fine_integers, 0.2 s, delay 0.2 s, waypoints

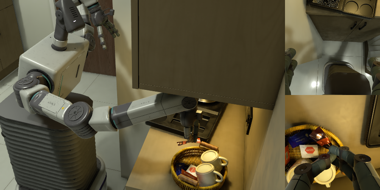R 794 -265 986, 15 5 -99, 18 98 8, 0, tips 0 -1 146, 12 2 146, -12 2 147. L 330 124 1155, 42 0 -91, 0 -100 0, 126, tips 0 75 145, 12 -74 147, -12 -74 147. Camera 860 -1149 1751, -23 80 -55, 96 28 0
79354,-26542,98587,2789,29777,1008,0,0,-123,14575,1151,199,14634,-1152,235,14709,32953,12367,115503,-30667,21,-6776,12610,0,7514,14544,1151,-7408,14653,-1151,-7408,14653

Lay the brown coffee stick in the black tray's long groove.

79279,-25676,98620,2981,29771,1018,0,0,592,14233,1151,-226,14466,-1151,-283,14451,32975,12333,115516,-30689,21,-6738,12610,0,7515,14544,1151,-7409,14653,-1152,-7409,14653
